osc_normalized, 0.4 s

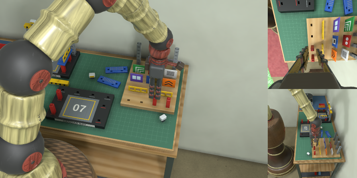R 534 -298 120, 0 0 -100, 100 -4 0, 30. Base. Camera -284 -338 1094, 64 10 -76, 16 -99 1

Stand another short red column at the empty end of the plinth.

[0.001, -0.003, -0.210, 0.000, 0.000, 0.000, 0.55, 0.000, 0.000, 0.000]
